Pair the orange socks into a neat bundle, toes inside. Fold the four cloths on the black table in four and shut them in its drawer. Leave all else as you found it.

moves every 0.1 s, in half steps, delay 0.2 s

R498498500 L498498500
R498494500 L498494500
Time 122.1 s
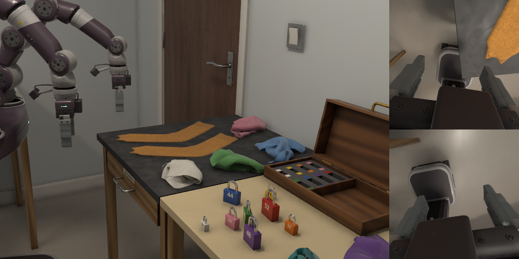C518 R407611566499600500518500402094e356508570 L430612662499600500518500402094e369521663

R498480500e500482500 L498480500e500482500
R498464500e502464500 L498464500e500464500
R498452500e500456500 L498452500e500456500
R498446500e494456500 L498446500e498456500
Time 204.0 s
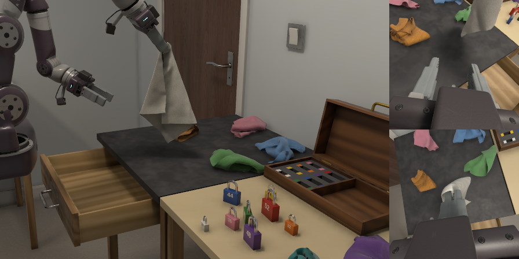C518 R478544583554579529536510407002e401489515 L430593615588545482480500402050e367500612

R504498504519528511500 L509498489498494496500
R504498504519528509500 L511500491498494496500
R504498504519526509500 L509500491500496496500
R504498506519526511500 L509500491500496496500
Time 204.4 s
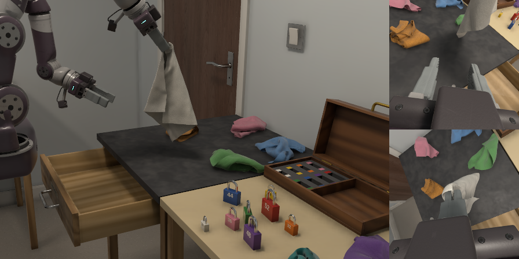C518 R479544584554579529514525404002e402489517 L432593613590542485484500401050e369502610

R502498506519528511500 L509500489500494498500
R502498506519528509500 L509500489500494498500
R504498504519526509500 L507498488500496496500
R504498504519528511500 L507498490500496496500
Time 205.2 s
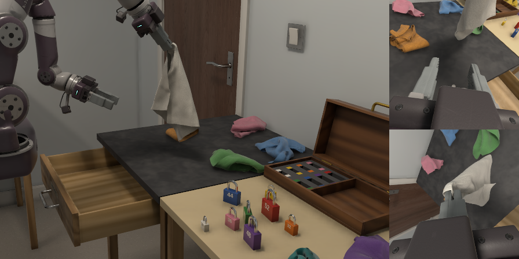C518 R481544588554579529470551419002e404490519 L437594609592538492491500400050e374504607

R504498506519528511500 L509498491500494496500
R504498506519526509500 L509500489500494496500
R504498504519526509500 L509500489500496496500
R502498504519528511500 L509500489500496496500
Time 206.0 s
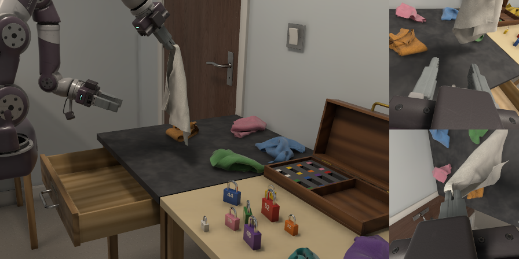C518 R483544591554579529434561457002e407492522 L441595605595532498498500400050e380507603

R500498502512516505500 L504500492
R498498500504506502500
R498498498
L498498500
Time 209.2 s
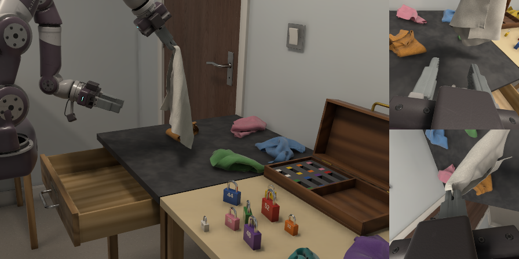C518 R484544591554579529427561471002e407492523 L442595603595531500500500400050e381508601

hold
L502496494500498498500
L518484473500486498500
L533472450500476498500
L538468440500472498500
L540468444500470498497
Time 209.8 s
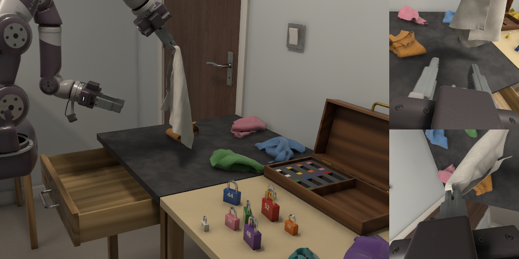C518 R484545592554579529427561470002e407492523 L444593601595531504504500400050e382507596

L541474454500470500500
L540480464498470500500
L540484472498470498500
L539490478500470498500
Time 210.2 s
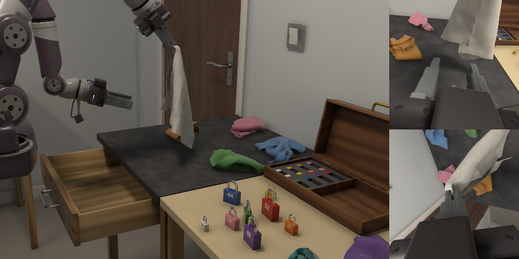C518 R484544591554579529427561471002e407492523 L453587590592530525526501403047e381504578

L541496485502474498500
L545498491500478498500
L544498497500482498500
L540498502500484498500
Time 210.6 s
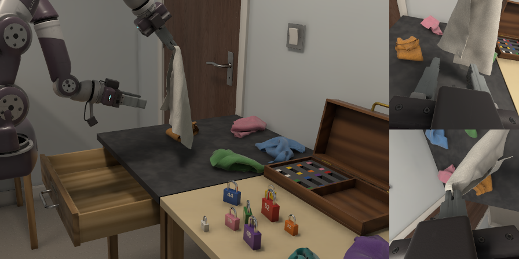C518 R484544591554579529427561471002e407492523 L464586584584529546548500412047e387507567

L536500506502490498500
L532502508
L527504514
L521506517
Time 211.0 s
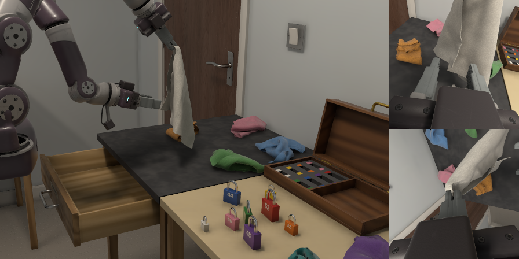C518 R484544591554579529427561471002e407492523 L473586584579528554556500417047e393511566

L517508521
L513508521
L507504512
hold
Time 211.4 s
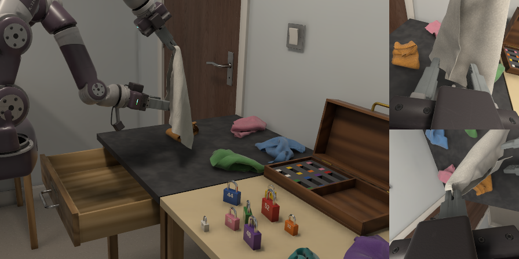C518 R484544591554579529427561471002e407492523 L478588588580527554556500417047e396513567

hold
L496498500
hold
L498498502500500500476
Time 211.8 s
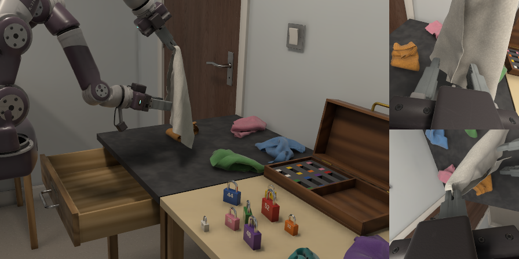C518 R484544591554579529427561471002e407492523 L479588589580527554556500417047e397514568

hold
hold
hold
L498498500500500500477
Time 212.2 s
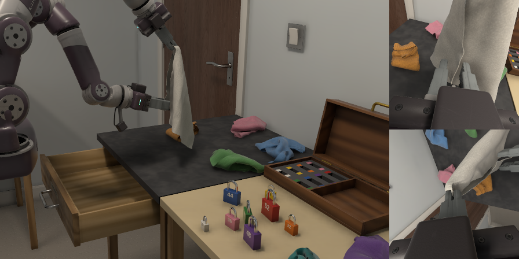C518 R484544591554579529427561471002e407492523 L479589590580527554556500417023e397514568

hold
hold
hold
hold
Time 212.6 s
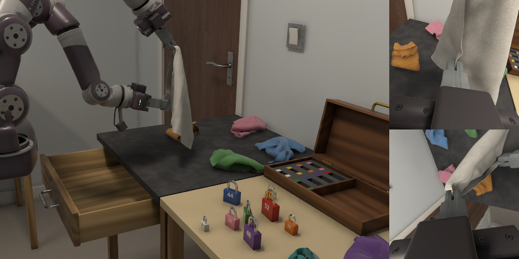C518 R484544591554579529427561471002e407492523 L479588590580528554556500417002e397514568

hold
hold
hold
hold
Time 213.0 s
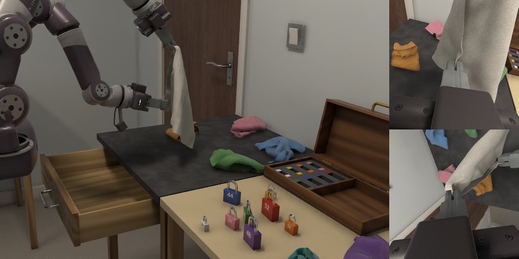C518 R484544591554579529427561471002e407492523 L479588590580528554556500417002e397514568

hold
hold
hold
hold
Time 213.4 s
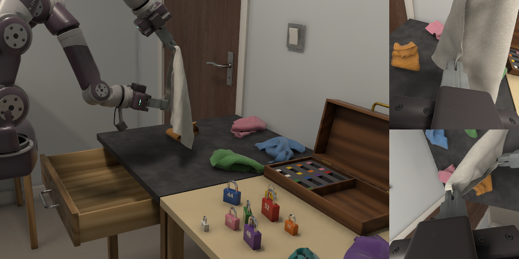C518 R484544591554579529427561471002e407492523 L479588590580528554556500417002e397514568

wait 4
R494498494496492498500 L490492505504512504500
R493498488494484496500 L483488511509526509500
R491496485492482494500 L479486515511530511500
R491498485490480493500 L479486515513530511500
R493500486492480496500 L479484515513530509500
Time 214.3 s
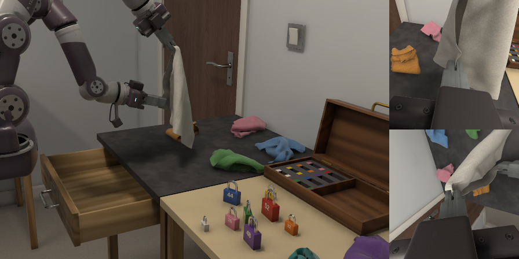C518 R484544589553579531431562463002e406491522 L477587591585529545545507411002e394511572

R493502484492482496500 L479484515513532509500
R491500481492482494500 L477484513513532509500
R489500481490480493500 L475482512514530507500
R489502481490480495500 L475482512514530507500
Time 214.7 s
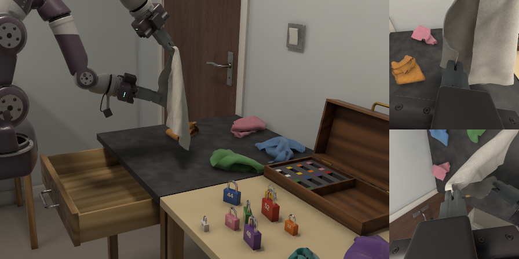C518 R482545586552578534441562448002e404490517 L472584595591532525519520404002e386504582

R489502479490480495500 L475480512516530507500
R489504479490478495500 L473480514517520511500
R490508475488476495500 L471480516519510517500
R488512471488476495500 L471476516519504519500
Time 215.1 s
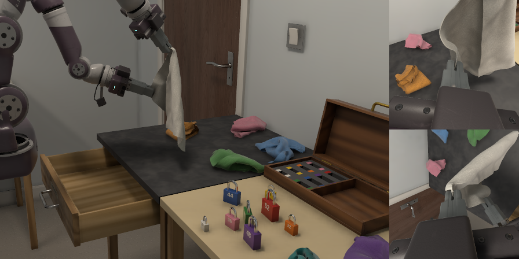C518 R480546582549579537453560435002e402489514 L467580598593536510499531405002e378499588

R486514471488474495500 L469474518519502517500
R486516473486474495500 L469474518517504517500
R486518475486476495500 L471474518517504519500
R483518479486476495500 L471476514517506521500
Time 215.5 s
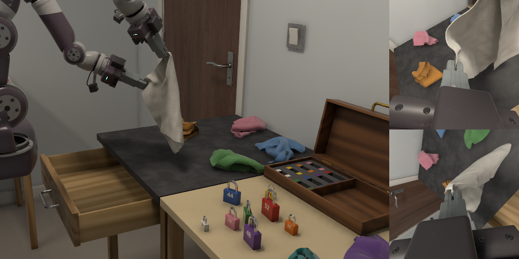C518 R477549576544581539469554422002e399488511 L460574602588546513490543410002e367493588

R483518481488474495500 L473476512515508523500
R483518485488476495500 L473480510514508525500
R483518489490478495500 L475484508514510525500
R480518493490478497500 L478484507512510525500
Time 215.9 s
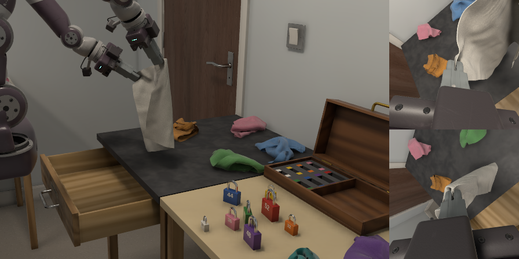C518 R474553572540583539484549414002e398488509 L455570605581557514479550416002e359490587

R480518493490478497500 L478484507512510525500
R482518493492478496500 L478486507512512525500
R482520493492478496500 L478488505510514525500
R480520493490478495500 L478488503508514525500
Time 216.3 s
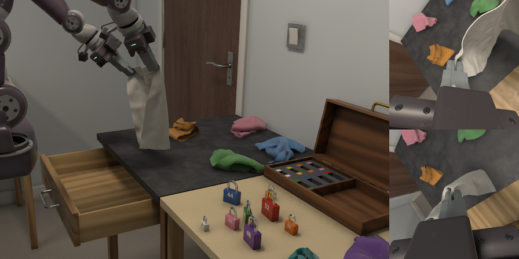C518 R471557570536584540500543410002e397488508 L450567606570570514463553424002e353488586

R480520495490478495500 L480488505509514523500
R480520495492478496500 L480490503509516523500
R482518495492478496500 L482492501509516523500
R488510497 L490496499505510514500
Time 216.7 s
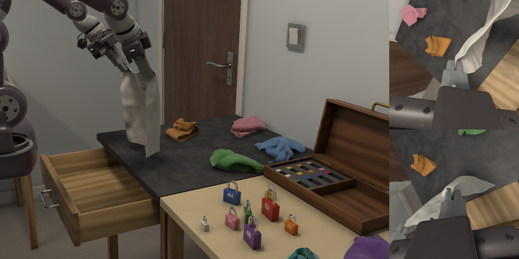C518 R466563569532586540519536409002e396488507 L445565607556582512443549434002e351487586

R496502500498496500500
hold
L498498500
hold
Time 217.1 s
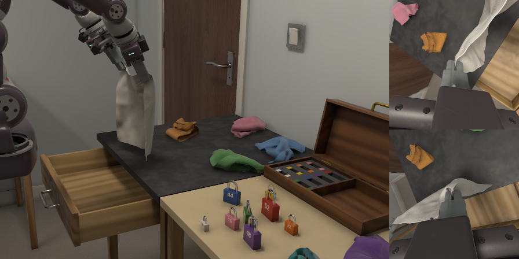C518 R465564569530587540525533409002e396488507 L444564607552585512437547438002e352487586

hold
hold
R498498500
hold
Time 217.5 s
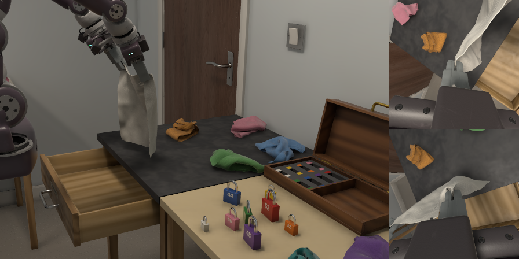C518 R465564569530587540525534409002e396488507 L444564607552585512437547438002e352487586

hold
hold
hold
R498498500
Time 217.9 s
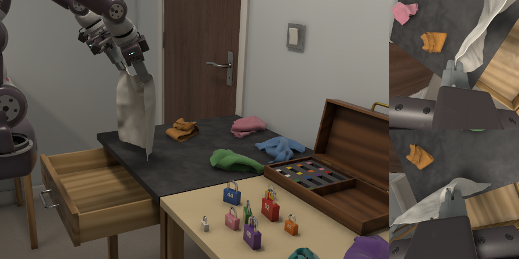C518 R465564569530587540525534409002e396488507 L444564607552585512437547438002e352487586

hold
hold
hold
hold
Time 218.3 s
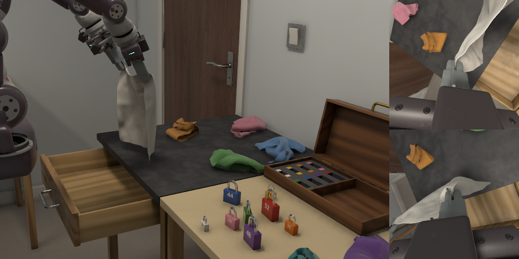C518 R465564569530587540525534409002e396488507 L444564607552585512437547438002e352487586

hold
hold
hold
hold
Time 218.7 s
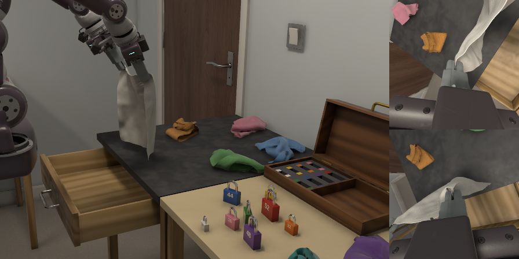C518 R465564569530587540525534409002e396488507 L444564607552585512437547438002e352487586

hold
hold
hold
hold
hold
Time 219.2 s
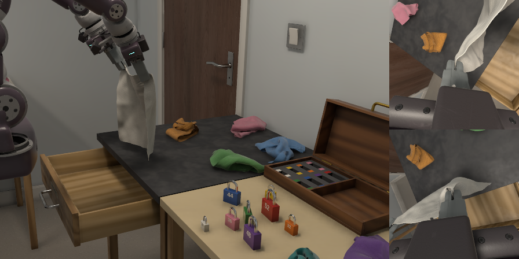C518 R465564569530587540525534409002e396488507 L444564607552585512437547438002e352487586

hold
hold
R496498498494488494500 L496498500502502500500
R494500496491478487500 L494500500504504500500
R492500494489474485500 L492500498504504502500
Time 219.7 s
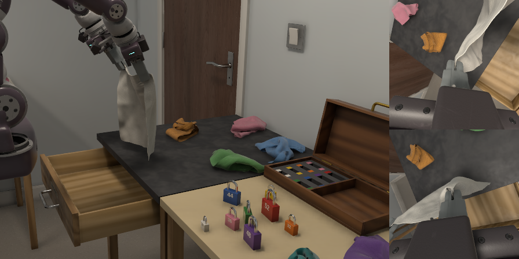C518 R465564569530587540526533409002e396488507 L444564607552585512437547438002e352487586

R494498494487474485500 L492498498504502502500
R494498494487474485500 L492498500504502500500
R494500494489474487500 L492500500504504500500
R494500496489476487500e498490500 L492500500504504502500e496502500
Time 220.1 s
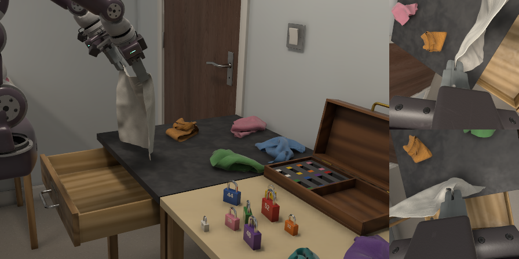C518 R464564568532587538546521414002e395488506 L443564607551585513435548441002e351487586

R494498496489476485500e500492502 L492500500504504502500e498494500
R494500496487474485500 L492498500
R494500494487474485500 L492498500504502500500
R494500494489474485500 L492500500504504500500
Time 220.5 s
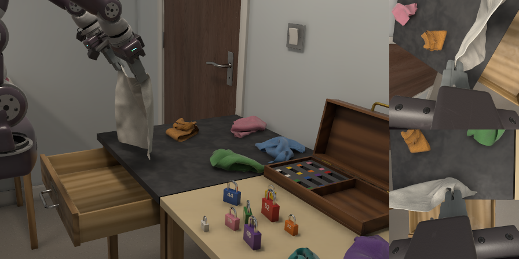C518 R463564567533587537564508423002e394487506 L441564607551585514433549444002e350486586

R494498496489474485500 L492500500504504502500
R496498496489476487500 L492498500504504502500
R496500496489476487500 L494498500504504500500
R494500496489474485500 L494500500504502500500
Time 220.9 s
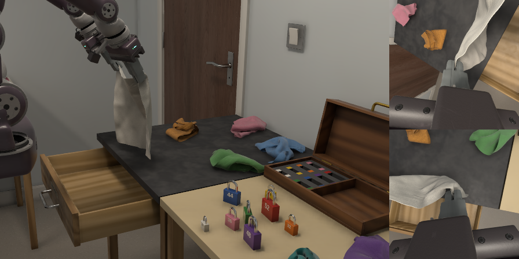C518 R462565566535586536577495436002e393487505 L440565607550585515432550447002e349486586

R494498496487474485500 L492500498504502500500
R494498494487476487500 L492500498504502502500
R494500496487476487500 L492500500504502502500
R494500496487474487500 L492500500
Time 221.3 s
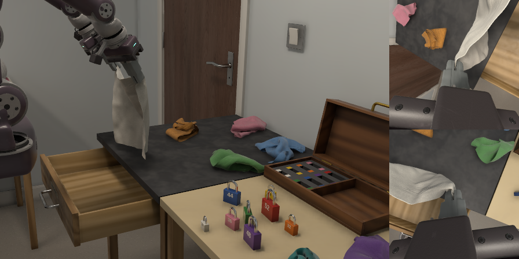C518 R461565565537586535587480455002e391487504 L438565607550585517430551450002e347486585

R494500496485474487500 L492500500502504500500
R494500496485476489500 L492498500504504500500
R494500496487476489500 L494498500504502502500
R494498496487476487500 L494500500
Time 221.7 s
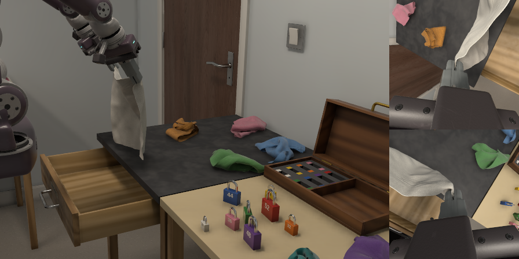C518 R460565564539586533591469473002e390487503 L437565607550585517429552452002e347486585

R494498496485476487500 L492500500502502500500
R494500496485476489500 L492500500504502500500
R494500496487474489500 L492500500504502502500
R496500496487474487500 L494500498502502502500
